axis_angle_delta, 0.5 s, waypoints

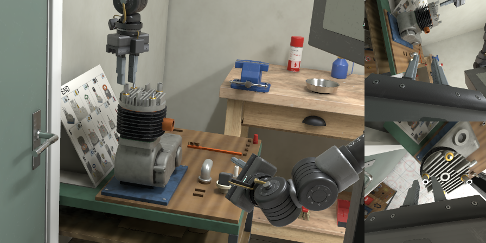R 685 -160 1142, 0 0 -100, -88 -47 0, 28. L 537 223 1031, 1 -100 -9, -53 -8 84, 30. Base. Camera 1110 1360 1542, -35 -89 -31, -94 34 8

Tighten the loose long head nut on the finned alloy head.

right position: -0.1 0.1 -1.9; rotation: -0.56 -0.83 -0.07 0.2
left position: -0.1 0.1 0.0; rotation: -0.80 -0.59 -0.10 0.1
base: 0.0 0.0 0.0
